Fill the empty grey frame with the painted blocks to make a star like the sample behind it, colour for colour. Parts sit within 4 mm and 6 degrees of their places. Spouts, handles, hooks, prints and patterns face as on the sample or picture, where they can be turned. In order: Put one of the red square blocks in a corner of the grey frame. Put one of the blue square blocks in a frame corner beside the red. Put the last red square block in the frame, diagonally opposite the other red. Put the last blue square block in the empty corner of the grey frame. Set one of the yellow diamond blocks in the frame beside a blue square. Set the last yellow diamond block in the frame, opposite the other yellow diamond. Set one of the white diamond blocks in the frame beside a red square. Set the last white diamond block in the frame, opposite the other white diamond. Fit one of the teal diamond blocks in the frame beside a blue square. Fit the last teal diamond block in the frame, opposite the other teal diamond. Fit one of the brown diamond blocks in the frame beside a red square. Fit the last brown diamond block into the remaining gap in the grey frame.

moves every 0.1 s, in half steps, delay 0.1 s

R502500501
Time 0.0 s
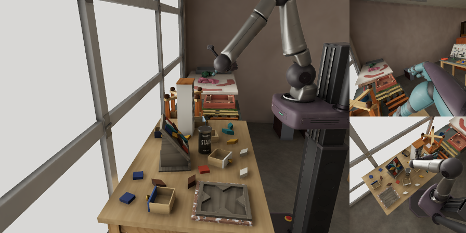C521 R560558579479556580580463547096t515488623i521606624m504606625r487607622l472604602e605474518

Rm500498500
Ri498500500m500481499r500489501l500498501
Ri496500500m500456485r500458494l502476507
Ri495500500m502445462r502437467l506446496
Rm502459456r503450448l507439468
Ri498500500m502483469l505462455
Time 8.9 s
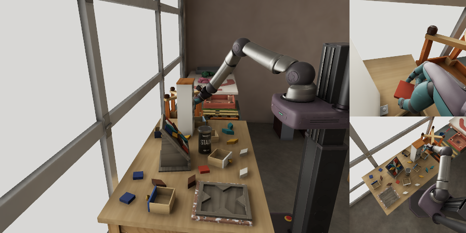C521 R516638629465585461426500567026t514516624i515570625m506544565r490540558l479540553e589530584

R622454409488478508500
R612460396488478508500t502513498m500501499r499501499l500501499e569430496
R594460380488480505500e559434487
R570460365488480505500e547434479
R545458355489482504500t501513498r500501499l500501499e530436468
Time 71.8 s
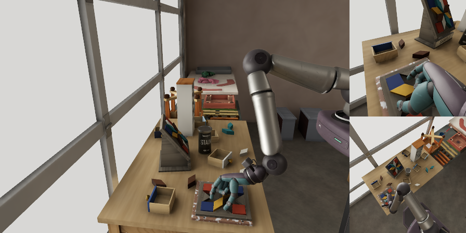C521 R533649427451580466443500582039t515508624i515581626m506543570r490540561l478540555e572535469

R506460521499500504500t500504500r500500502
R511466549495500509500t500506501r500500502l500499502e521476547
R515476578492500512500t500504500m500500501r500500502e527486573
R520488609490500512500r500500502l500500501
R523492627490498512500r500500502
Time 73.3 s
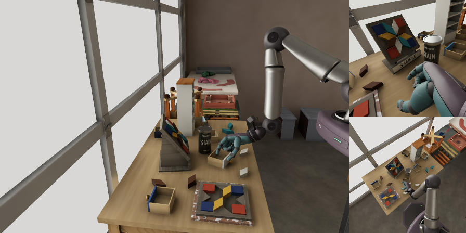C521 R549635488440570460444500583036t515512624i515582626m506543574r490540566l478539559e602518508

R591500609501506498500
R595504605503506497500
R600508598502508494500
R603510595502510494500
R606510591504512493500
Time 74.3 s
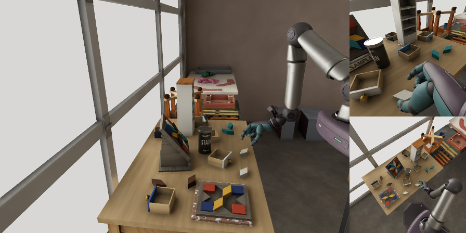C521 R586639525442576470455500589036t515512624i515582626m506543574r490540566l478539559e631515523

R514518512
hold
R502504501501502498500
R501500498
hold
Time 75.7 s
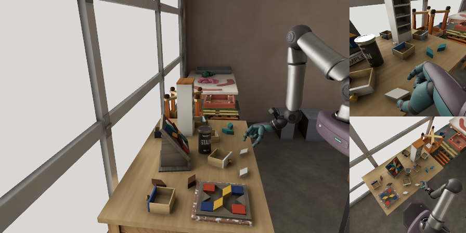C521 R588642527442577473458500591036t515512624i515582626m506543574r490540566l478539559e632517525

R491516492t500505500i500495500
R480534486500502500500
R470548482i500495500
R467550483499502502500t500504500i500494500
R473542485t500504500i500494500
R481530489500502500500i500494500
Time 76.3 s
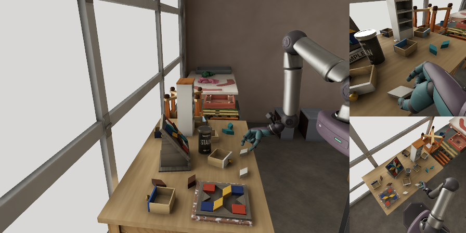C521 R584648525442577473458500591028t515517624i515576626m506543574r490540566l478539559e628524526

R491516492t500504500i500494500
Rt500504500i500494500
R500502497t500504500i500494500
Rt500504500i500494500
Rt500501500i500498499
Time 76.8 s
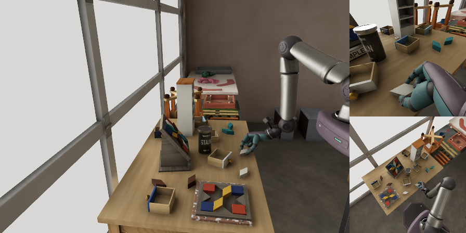C521 R581652524441577474459500591018t515522624i515567626m506543574r490540566l478539559e626528527

Rt500504499i501494498m500500499r500501499
R501496498t501509498i502490497m500500497r500500497l501500498
R501490498t501512498i502488497
R500478497499498502500m500500497r500500497l501501497
R498464493499492502500m500500497r500500497
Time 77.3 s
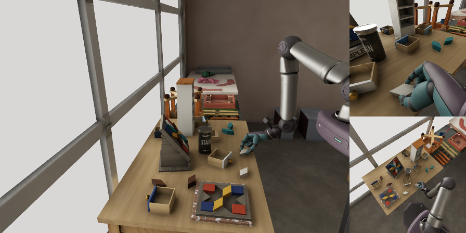C521 R581652524441577474459500591016t515523624i516564625m506544572r490540564l479539558e626528527

R496456483499484502500m500500497r500500497l501500498
R492452469499474504500m500500497r500500497l500500498
R486456454498466506500
R480462441496460507500t501512497m500500497r500501497l500500498
R476468430495454506500
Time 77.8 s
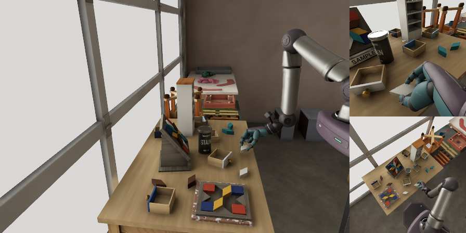C521 R580644520443575466449500586016t515523624i516565625m507544568r490540560l479540554e628520525

R472472421493452505500m500500497l500501498
R469474416495450503500
R467478412495450503500m500501498r499501499
R466480408495450503500
R464482406496452502500m500501499r500501499l500501499
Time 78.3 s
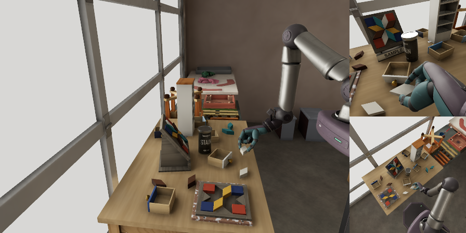C521 R575638504455572447424501565016t515524624i516565625m507544564r490541557l478541552e626516522

R462484402496452502500
R461486401499452502500
R459488400499450502500r500502499e454496474
R458492401499450502500
R458498401499450502500
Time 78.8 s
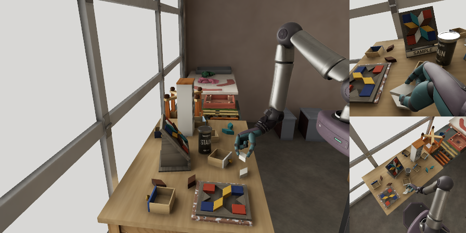C521 R568635485475570434407501536016t515524624i516565625m507545563r490542556l478542551e617514517

R461502401498450499500
R461506401500452500500
R461508401501452498500
R459510400503452500500
R459510400503450500500
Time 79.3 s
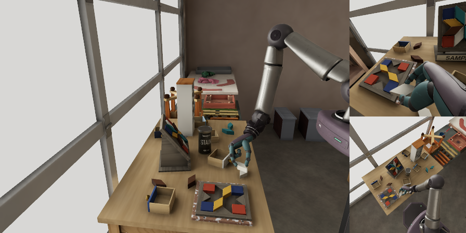C521 R560636465499570429400501503016t515524624i516565625m507545563r490543556l478542551e605516510

R458510398503450500500
R459508397503450500500e431518433
R458508396504452501500
R458508396504452501500
R461510407505456504500
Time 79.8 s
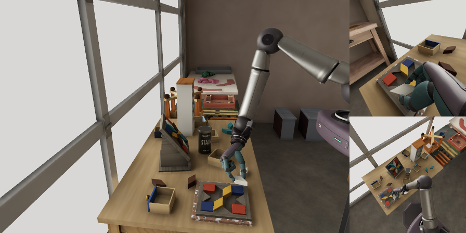C521 R553638445523571434405502469016t515524624i516565625m507545563r490543556l478542551e591519497

R468514423503460503500
R479520448503468503500
R489522470502476501500
R495518485
R500510494500492500500
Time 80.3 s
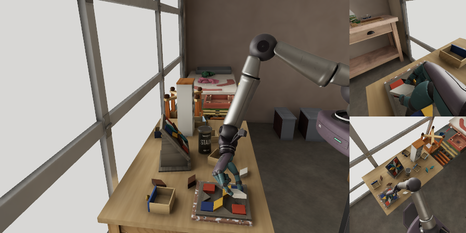C521 R547641431538573444416502445016t515524624i516565625m507545563r490543556l478542551e581523484

hold
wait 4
R502500501
hold
hold
R500510506500502500500
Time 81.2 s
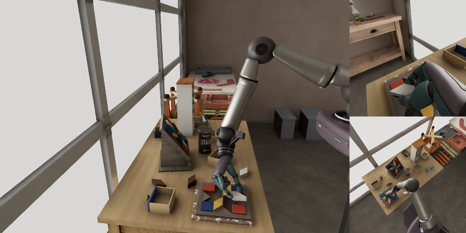C521 R547643430540573445418502443016t515524624i515565625m507545563r490543556l478542551e579525482

R499520507502502501500
R494522508
R489518507
R492514503
R496512502
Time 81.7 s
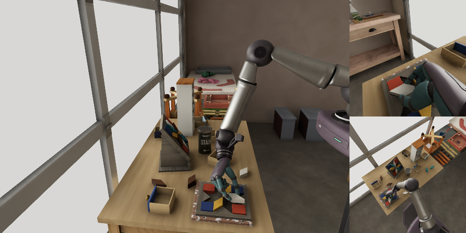C521 R546646431539574445418502443016t515524624i516565625m507545563r490543556l478542551e578528483

R501512498503500503500
R505512497505500507500e502506510
R510508495505500507500
R510502495505500507500
R508498497
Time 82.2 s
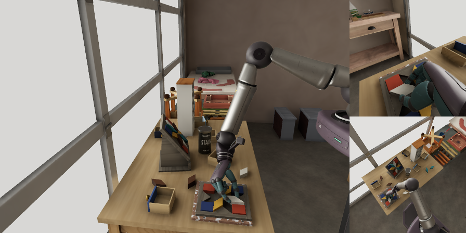C521 R546649431538576447418501443016t515524624i515565625m507545563r490543556l478542551e578530484

hold
hold
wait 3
R504500498
hold
hold
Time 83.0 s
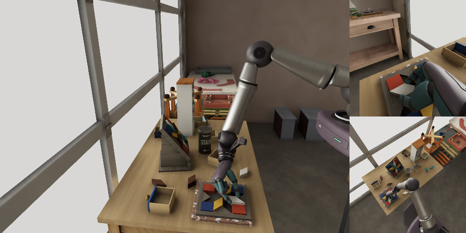C521 R546649431536577448418500443016t515524624i515565625m507545563r490543556l478542551e579529484

hold
R503502500t502508499i501491498
Rt500503499i500497499
R502504501t500499500i500501500
Rt500497500i500503500
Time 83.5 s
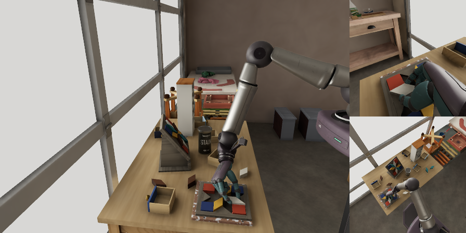C521 R546649430537577448418500443017t515524624i515566626m507545563r490543556l478542551e579529484

R502500501t500495500i501504500
R503496500t499484500i500516499m500499505r500498504l501498502
R503488500t499483500i500514500m500500506l500499503
R503478503499502502500t499485500i500509500m500500506r500498507l501498506
R505468507497506500500t500499500i500502500m500500506r500499504
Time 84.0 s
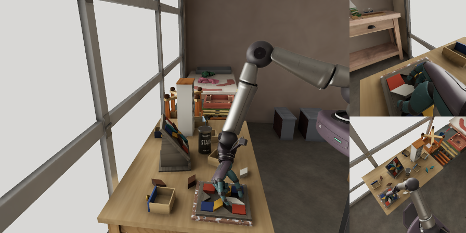C521 R547649430537577448418500443040t515508624i515581625m507544568r490541559l478540554e579529484

R508464518496510499500t500505500l500500503
R519468537494518498500m500499504r500500502l500500502
R527474557493526496500l500500502
R539482578491534495500r500500502e550486571
R546484594490538494500r500500502e560490583
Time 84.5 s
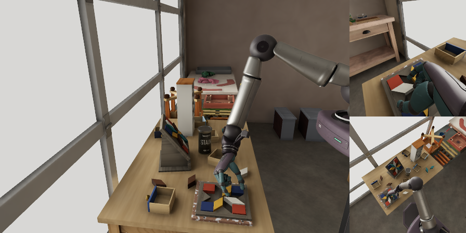C521 R549643436531575441412500452037t515511624i515582625m507543574r490541564l479539559e583524488

R551486607491542495500
R554484612491544498500
R556486613496544499500
R556488611497544500500
R554492609503544500500
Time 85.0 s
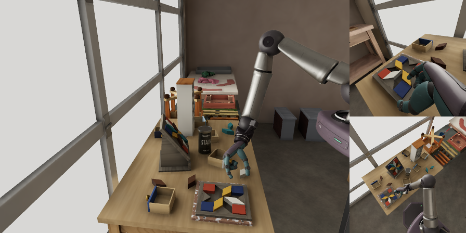C521 R558640457514571431402500480036t515511624i515582625m507543574r490541566l479539559e596521504

R551496607504546501500e577486555
R551498607508544499500e576484549
R551500604510542501500
R546502591511538499500
R537506574511532499500
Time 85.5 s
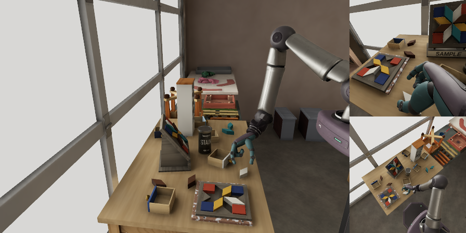C521 R567639479493573432400500510036t515511624i515582625m507543574r490541566l479539559e611518515

R525510548508524497500
R515514523507518498500
R506512508
hold
hold
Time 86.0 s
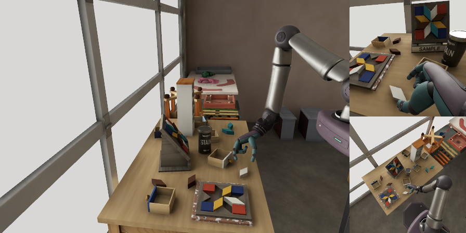C521 R571642487484577438403500525036t515511624i515582625m507543574r490541566l479539559e617517519

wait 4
R500498497
hold
hold
hold
R499516486499500502500t500505500i500495500
R495534475
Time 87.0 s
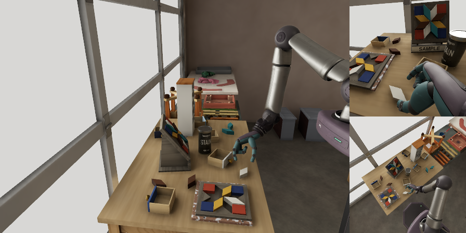C521 R570642487484577438403500525036t515512624i515582625m507543574r490541566l479539559e617518519

R491546464i500495500
R491548464t500504500i500495500
R495540469i500495500
R497530476t500504500i500495500
Rt500504500i500495500
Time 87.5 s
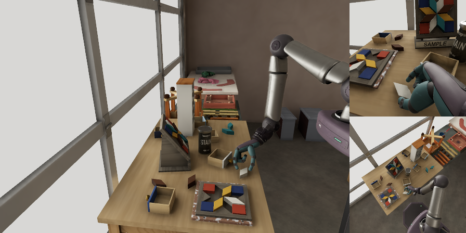C521 R569650481484576437403500525025t515518624i515573625m507543574r490541566l479539559e614526521

Rt500504500i500495500
Rt500504500i500495500
Rt500504500i500495500
Rt500504500i500495500
Rt500501500i500498500
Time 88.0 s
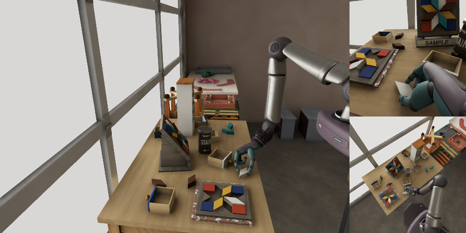C521 R568652480484576438403500525017t515523624i515567626m507543574r490541566l479539559e613528521

R501496498t500505499i500494498m500500499r500500499
R501490498t500509498i501490497m500500497r500500497l500500497
R498478499500504500500t501511498i502489497l501500497
R494464498497508500500t501513497i502489497m500500497r500500497
R483450499497518500500m500500497r499500497l501501498
R467440498496526502500m500500497l500500498
